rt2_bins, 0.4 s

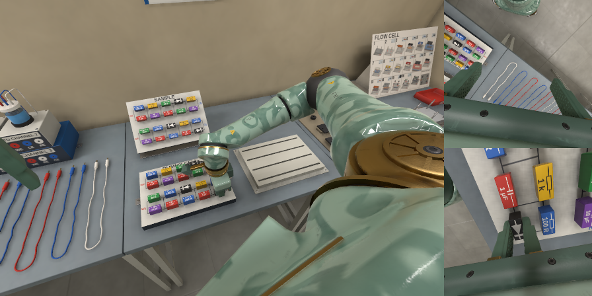R 345 -287 40, -4 -6 -100, 90 -43 -1, 16. L 342 76 414, 0 0 -100, 0 100 0, 110. Base. Head -44 46. Camera 96 -57 595, 50 -48 -72, -69 -72 0

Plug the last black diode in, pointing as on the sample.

0 128 128 128 128 128 128 191 128 128 128 128 128 128 0 128 128 128 128 128
